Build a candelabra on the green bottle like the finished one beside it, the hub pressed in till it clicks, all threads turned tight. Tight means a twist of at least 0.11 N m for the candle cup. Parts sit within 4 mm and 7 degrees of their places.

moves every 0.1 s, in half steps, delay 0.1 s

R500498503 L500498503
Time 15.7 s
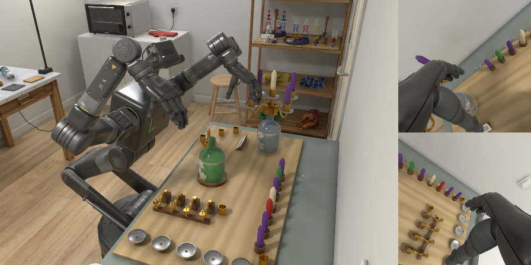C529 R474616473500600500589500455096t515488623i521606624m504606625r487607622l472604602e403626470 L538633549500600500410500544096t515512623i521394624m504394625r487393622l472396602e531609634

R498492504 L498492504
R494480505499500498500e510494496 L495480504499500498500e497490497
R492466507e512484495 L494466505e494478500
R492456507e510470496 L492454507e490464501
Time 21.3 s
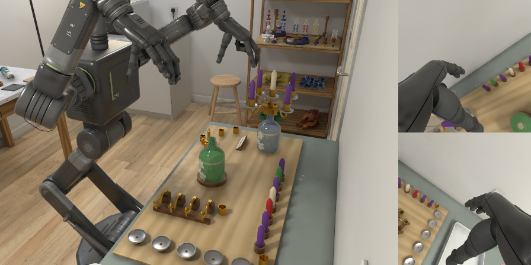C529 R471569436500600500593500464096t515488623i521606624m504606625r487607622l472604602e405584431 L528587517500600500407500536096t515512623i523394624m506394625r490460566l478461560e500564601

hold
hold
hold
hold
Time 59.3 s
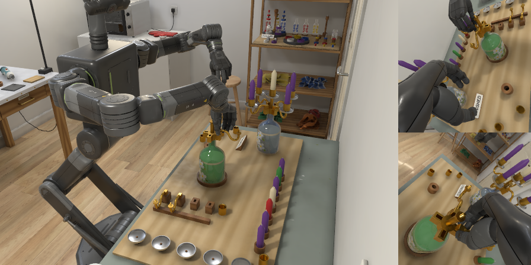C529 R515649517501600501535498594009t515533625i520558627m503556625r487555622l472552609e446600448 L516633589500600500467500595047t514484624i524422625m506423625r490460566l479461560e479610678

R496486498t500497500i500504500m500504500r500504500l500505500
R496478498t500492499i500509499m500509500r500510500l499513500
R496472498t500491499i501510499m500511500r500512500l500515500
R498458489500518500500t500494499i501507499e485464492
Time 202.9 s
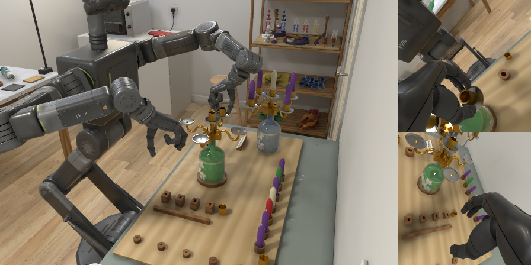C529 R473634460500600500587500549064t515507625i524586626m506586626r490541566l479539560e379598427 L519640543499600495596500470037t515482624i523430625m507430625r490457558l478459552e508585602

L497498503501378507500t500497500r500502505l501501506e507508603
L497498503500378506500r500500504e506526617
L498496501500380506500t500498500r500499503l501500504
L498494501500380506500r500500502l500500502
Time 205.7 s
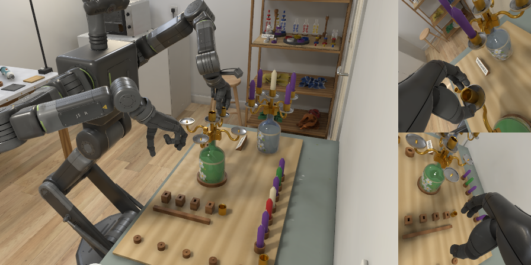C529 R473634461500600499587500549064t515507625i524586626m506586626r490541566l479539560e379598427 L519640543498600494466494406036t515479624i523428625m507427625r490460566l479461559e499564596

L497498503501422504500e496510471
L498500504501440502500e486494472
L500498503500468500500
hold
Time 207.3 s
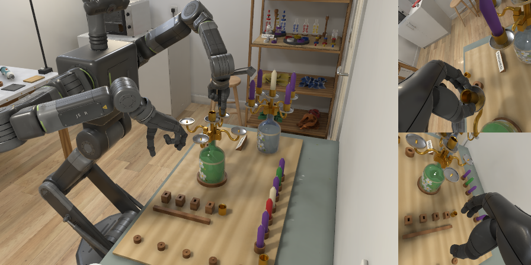C529 R473634460500600499587500549064t515507625i524586626m506586626r490541566l479539560e379598427 L519640543498600495489495401023t515477624i524439626m506439626r490460566l479461559e496563589

L497498500499604496500t501485497i499505497m500505497r500500498l500500498e504484547
L497498500498614494500t501481495i498509496m500508496r500500497l501500497e522506571
L498498501498616494500t501484496i498511496
L498498501498614494500t501485496i498513496m499507497r500500497l501499498
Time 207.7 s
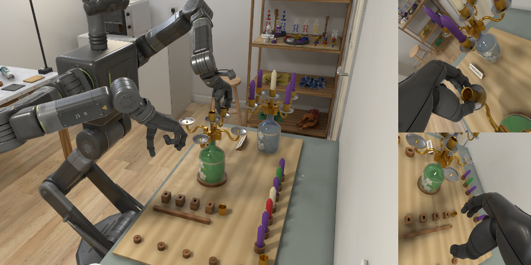C529 R473634460500600500587500549064t515507625i524586626m506586626r490541566l479539560e379598427 L519640543498600496425495434019t515472624i524437625m506441624r490460563l479461557e498562602

L497498500498614494500r500500497l500500498
L494498500496614495500l500500498
L496500501496614495500t502484496r500500497l500500498e506520611
L496500501496614495500
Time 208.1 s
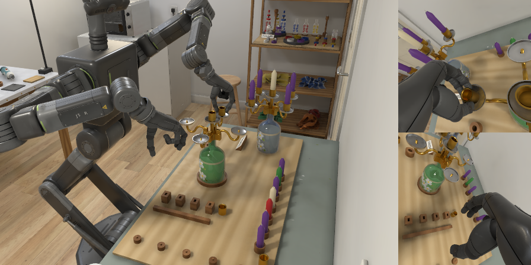C529 R472634461500600500587500549064t515507625i524586626m506586626r490541566l479539560e379598427 L519640543498600496400498506018t514473624i524438625m506441624r491460560l479460554e500564621

L497502503496612495500t504484496m500507498r500499497l500499498e500538606
L497502503498606494500
L498500501498596494500
L500498500496588495500r499499499l500499498
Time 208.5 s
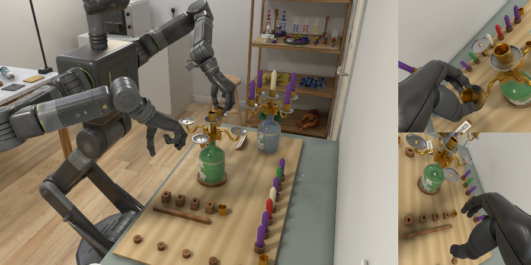C529 R472633461500600499587500549064t515507625i524586626m506586626r490541566l479539560e379598427 L518640543498600496429501571018t514473624i524438625m506442624r491459557l479459552e500571639

L501498502496580495500
L501498502496576495500e509556532
L498498501498578494500m500505498r500498499e520582520
L500498503499582496500e528604505
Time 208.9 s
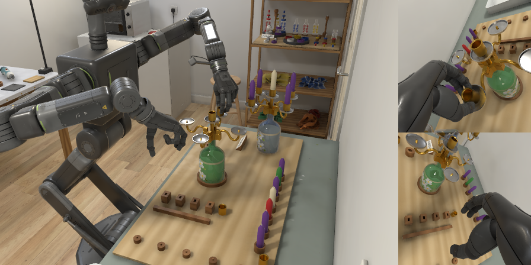C529 R472634460500600500587500549064t515507625i524586626m506586626r490541566l479539560e379598427 L518640543498600495476504597018t515473624i524438625m506443624r490458556l478458551e501583645

L501498504499586496500e529608485
L501500504498596494500e530596461
L500500506498608494500
L500498506498614494500
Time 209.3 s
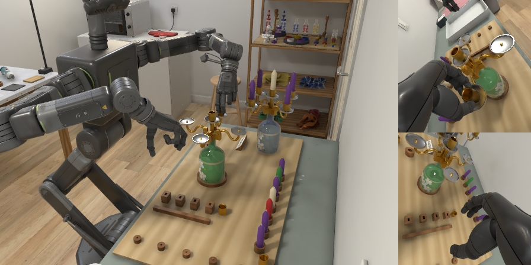C529 R472633460500600500587500549064t515507625i524586626m506586626r490541566l479539560e379598427 L519640543498600495539505592018t516472624i524437626m506442625r490457556l478458551e507601639

L500498506498616494500
L500498506498616494500e520502395
L500498506499616493500e513484393
L501498504499616493500
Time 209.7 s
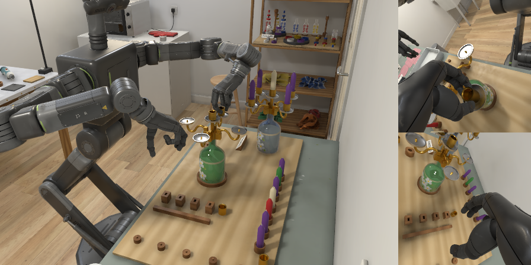C529 R473634460500600499587500549064t515507625i524586626m506586626r490541566l479539560e379598427 L519641543498600494593504537018t516472624i524437626m506442625r490457556l478458551e511603620

L501498504499616493500t500488497i498512496m500504498e499470392
L501496504499614493500t500490497m500503498e490442406
L500496506499616493500e482422415
Re501500502 L500498506498614494500t502489497i498511497e475414429
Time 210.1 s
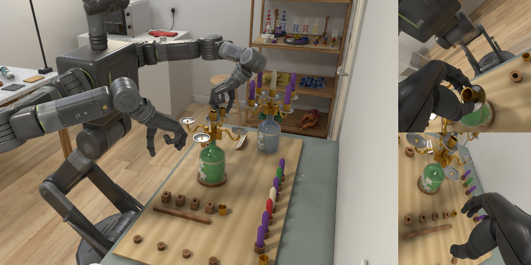C529 R472634460500600500587500549064t515507625i524586626m506586626r490541566l479539560e379598427 L519641543498600495592500460018t513473624i524438625m506441624r490457556l478458551e510594601

L501498507498614494500t504486497m500504498e471418443
L501498507499584496500t504484496i498511497m500505498
L500498506500542497500t504483495i497512496m500506498
hold
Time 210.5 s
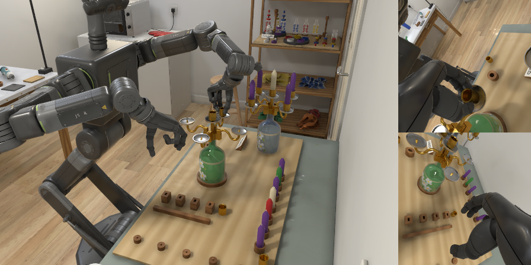C529 R472634460500600500587500549064t515507625i524586626m506586626r490541566l479539560e379598427 L518641543497600495556497417018t513473624i524439626m506442624r490457556l478458551e506583594

L502498506t505482495m500505498
Li498511496
hold
L497498503500500500500
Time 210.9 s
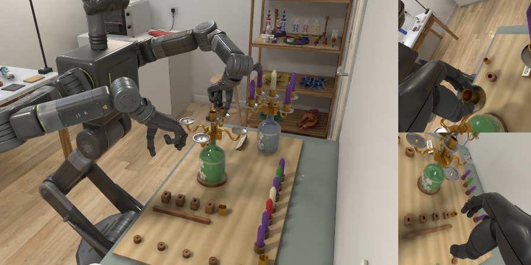C529 R473634460500600500587500549064t515507625i524586626m506586626r490541566l479539560e379598427 L519641543497600495555498416018t513474624i523439626m506442624r490457556l478458551e506583594

hold
hold
hold
L502498506499496498500t504485496i499510497m500504498
L502498506499492498500t502494499i499504499m500502499
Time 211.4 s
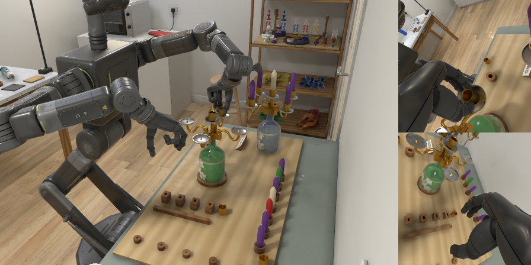C529 R472634460500600500587500549064t515507625i524586626m506586626r490541566l479539560e379598427 L518641543497600496554498416018t514474624i523439626m506442624r490457556l478458551e506583593

L501498504499488498500t500501500i500499500m500499500
L501498504498478501500t500501500m500499500
L501500504500444503500t501501500i500498500m500498500e505506514
L503500503501408504500t501501500i500497500m500498500
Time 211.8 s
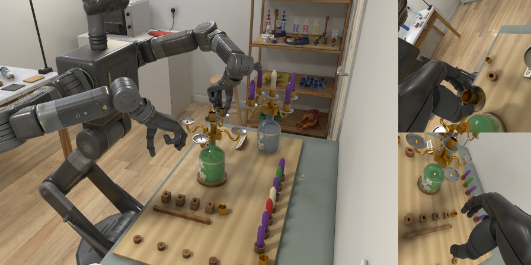C529 R472634460500600500587500549064t515507625i524586626m506586626r490541566l479539560e379598427 L519640543498600495560498420022t512476624i523438626m505441625r490457556l478458551e507584594

L501500502501386504500t501503500i500495500m500495500e512508550
L500498503501380504500t502506500i500491500m500488500r500501502l500501501
L497498503501380504500t501504500m501487500r500502506l500502505
L496498501501380507500t501500500m501492500r500501505l500501504e511524604
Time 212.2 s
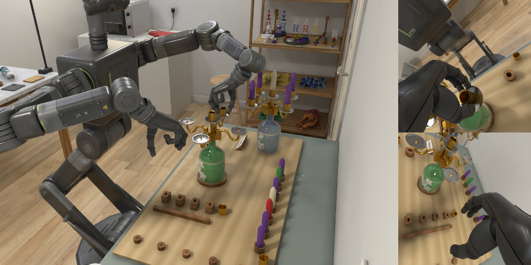C529 R473634460500600499587500549064t515507625i524586626m506586626r490541566l479539560e379598427 L519641543499600496599500486035t514481624i523430626m506431625r490458557l478459551e509585608

L496496501501380507500t501498500m501499500r500503504l501501506
L497496503501380507500m500502500r500502504
L497496503500380506500t500499500l501501504
L497498500500380506500t500499500l500500502e472474602
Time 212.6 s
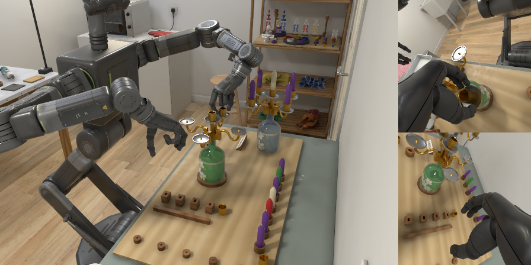C529 R473634460500600500587500549064t515507625i524586626m506586626r490541566l479539560e379598427 L519641543499600497579502561037t515480624i523427626m506427625r490461563l479461558e508587629

L497496500498382507500r500499501l500500501
L497494500498384507500r500499501e459436562
L496496501497396505500r500499501
L496496498498408504500e451392495
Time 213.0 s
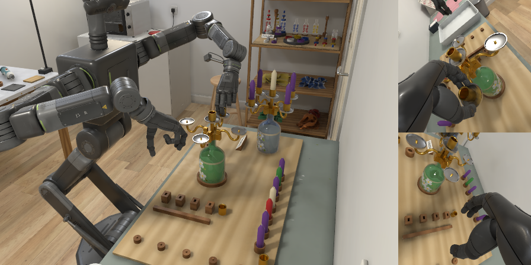C529 R472634461500600499587500549064t515507625i524586626m506586626r490541566l479539560e379598427 L519641543498600497512503599036t515479624i523427626m506428625r490460565l479461559e500575641

L496496498500418503500r500500501
L497496500500432503500
L498498501500446503500e449408441
L500498503501452504500e469448458
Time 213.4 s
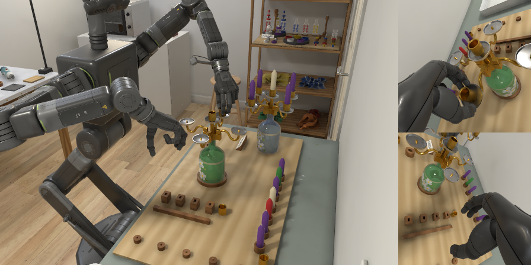C529 R472634460500600500587500549064t515507625i524586626m506586626r490541566l479539560e379598427 L519640543498600495461503592036t515479624i523427626m506428625r490460566l479461559e490553631

L500498503501454504500e481470472
L501500504500454503500e489484478
L501500502500442503500e502500485
L502498499501426504500e521518487
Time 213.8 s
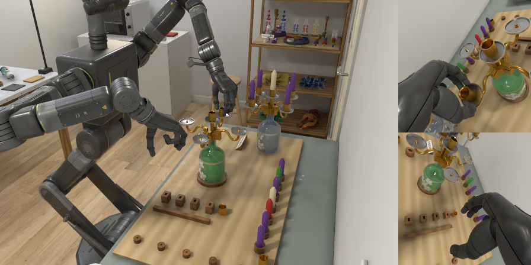C529 R472634461500600499587500549064t515507625i524586626m506586626r490541566l479539560e379598427 L519641543497600496434501575036t515479624i523427626m506428625r490460566l479461559e488549627

L502496499501412504500e533532480
L503498500501400504500e544544462
L504498502501400504500e541540446
L503498503501434502500
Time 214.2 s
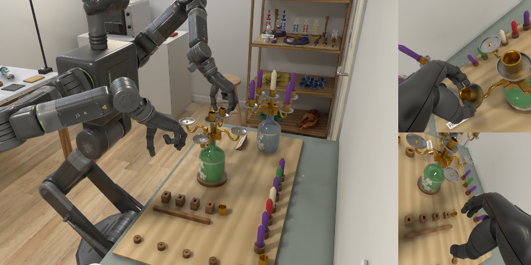C529 R472634460500600499587500549064t515507625i524586626m506586626r490541566l479539560e379598427 L519640543497600495403499524036t515479624i523427626m506428625r490460566l479461559e495556621

L500500503501472502500
hold
hold
L498498504i500502500
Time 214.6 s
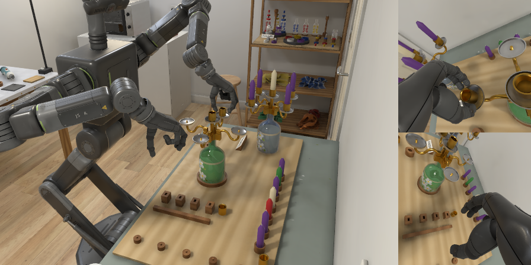C529 R472634460500600500587500549064t515507625i524586626m506586626r490541566l479539560e379598427 L519640543498600495400498503036t515479624i523427626m506428625r490460566l479461559e496557618

L498498501500502500500t500495500i500506500m500505500
L497498500500504500500i500506500
L498500501500504500500t500495500i500507500m500505500
L500500503500506500500t500496500i500507500m500505500
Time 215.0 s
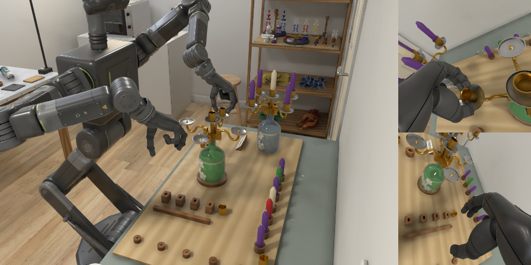C529 R472634460500600499587500549064t515507625i524586626m506586626r490541566l479539560e379598427 L519640543497600495400498505027t515475624i523433626m506432625r490460566l479461559e496557618

L500498503500510500500t500496500i500507499m500505500
L500498503499516498500t500501500i500502499m500505500
L497498503499536498500t500499500i500503499m500501500
L497498503499558496500t501489497i499506498m500503498r500500499l500500499
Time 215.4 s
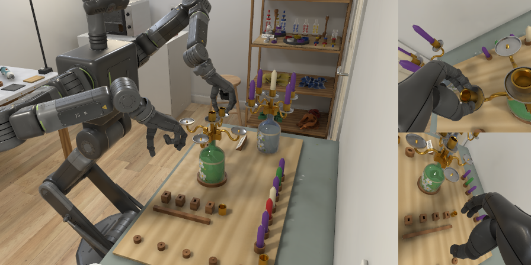C529 R472634460500600500587500549064t515507625i524586626m506586626r490541566l479539560e379598427 L519640543498600495401498514023t515474625i524437626m506437626r490460566l479461559e496558622

L497498503499582496500t501481495i499510498m500506497r500500497l500500497
L498500504498596494500t501481495m500507497l501500497e501536581
L500498503496594495500i498510497r500500497
L500498503496582495500t501481494i498511496m499509497r500500497l501499498
